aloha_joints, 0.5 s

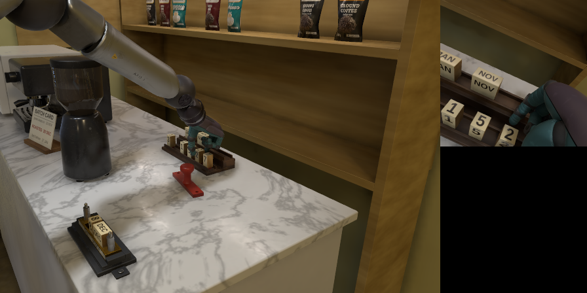R joints -30 73 -22 53 53 20 -9, 760 289 52, 0 31 -95, 100 1 0, 18, tips 15 24 124, 15 70 126, 6 43 74, -10 40 66, -21 39 59. Torso joints 923. Base. Camera 219 -508 414, 57 75 -34, 80 -60 2
[-0.515, 1.273, -0.390, 0.929, 0.930, 0.350, -0.156, 0.18, 0.015, 0.024, 0.124, 0.015, 0.070, 0.126, 0.006, 0.043, 0.074, -0.010, 0.040, 0.066, -0.021, 0.039, 0.059, 0.923, 0.000, 0.000, 0.000]

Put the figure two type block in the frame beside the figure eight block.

[-0.510, 1.285, -0.378, 0.927, 0.934, 0.335, -0.167, 0.11, 0.015, 0.029, 0.124, 0.015, 0.064, 0.126, 0.006, 0.043, 0.074, -0.010, 0.040, 0.067, -0.021, 0.039, 0.059, 0.923, 0.000, 0.000, 0.000]
